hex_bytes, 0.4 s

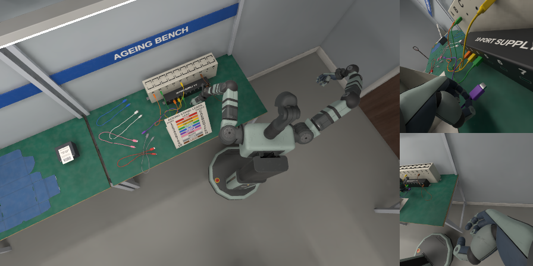R 823 1377 776, -59 60 -55, -21 54 81, 10, tips 14 23 91, 14 55 91, 6 37 62, -8 34 56. L 1 1689 771, -3 99 11, 89 -2 45, 0, tips 14 -34 90, 15 -47 92, 5 -38 54, -9 -36 48. Base. Camera 2523, 2 95 30, 100 -2 0

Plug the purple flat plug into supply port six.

800800800800800800E0180080080080080080080080080080080080085581D8028118067F4FF2800800800800800800800800800800800800800800800
